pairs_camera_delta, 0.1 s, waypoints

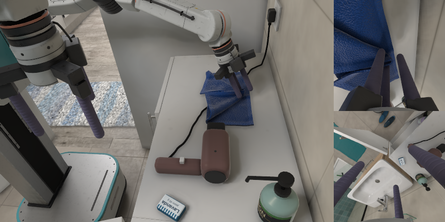R -164 12 444, 13 74 66, 16 -67 73, 116. L 256 -70 833, 49 74 46, 85 -29 -44, 34. Camera 563, -13 -74 -65

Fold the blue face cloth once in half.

R: position x=+0 y=+0 z=+0 rotation rx=+0.0 ry=+0.0 rz=+0.0 | L: position x=-9 y=-33 z=-28 rotation rx=+0.0 ry=-0.3 rz=+0.3
